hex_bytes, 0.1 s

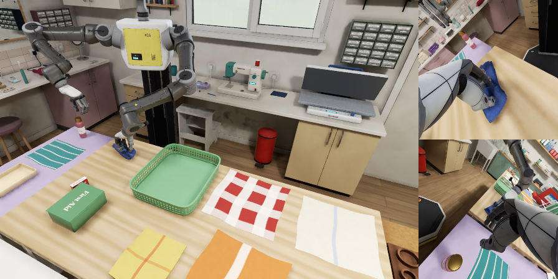R -715 626 1232, 1 100 0, 94 -1 -33, 37, tips 14 24 134, 25 77 135, 7 78 135, -11 78 131. L -425 770 1053, 3 100 -2, 82 -3 -57, 24, tips 15 -31 134, 25 -71 135, 7 -72 135, -11 -68 132. Base. Camera 1658, 1 55 83, 100 -2 0

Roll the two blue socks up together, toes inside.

800800800800800800A398008008008008008008008008008008008007FD806800800800800F8C8047D27F17FF81B7F98008127FF800811800800800800
